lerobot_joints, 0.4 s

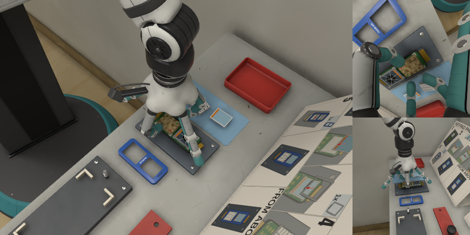R joints -28 38 105 0 37 -74, 521 246 46, 0 0 -100, -22 98 0, 42, tips 0 -31 133, 109 -36 132, 17 23 132, -17 23 132, -111 -36 131. Torso joints 758. Camera 821 29 658, -41 32 -85, 59 81 2
{"j1.pos": -28.0, "j2.pos": 38.0, "j3.pos": 105.3, "j4.pos": 0.0, "j5.pos": 36.6, "j6.pos": -74.4, "grip.pos": 27, "thumb_x.pos": 0.0, "thumb_y.pos": -30.7, "thumb_z.pos": 132.5, "index_x.pos": 109.5, "index_y.pos": -35.6, "index_z.pos": 132.3, "middle_x.pos": 16.8, "middle_y.pos": 22.8, "middle_z.pos": 132.1, "ring_x.pos": -16.7, "ring_y.pos": 22.7, "ring_z.pos": 132.1, "little_x.pos": -110.9, "little_y.pos": -36.3, "little_z.pos": 131.0, "t1.pos": 758.0}

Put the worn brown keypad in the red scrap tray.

{"j1.pos": -28.0, "j2.pos": 38.3, "j3.pos": 105.2, "j4.pos": 0.1, "j5.pos": 36.4, "j6.pos": -74.5, "grip.pos": 27, "thumb_x.pos": 0.0, "thumb_y.pos": -29.6, "thumb_z.pos": 133.0, "index_x.pos": 113.3, "index_y.pos": -36.3, "index_z.pos": 129.5, "middle_x.pos": 17.1, "middle_y.pos": 23.5, "middle_z.pos": 133.0, "ring_x.pos": -17.0, "ring_y.pos": 23.4, "ring_z.pos": 133.0, "little_x.pos": -114.1, "little_y.pos": -36.7, "little_z.pos": 127.8, "t1.pos": 758.0}
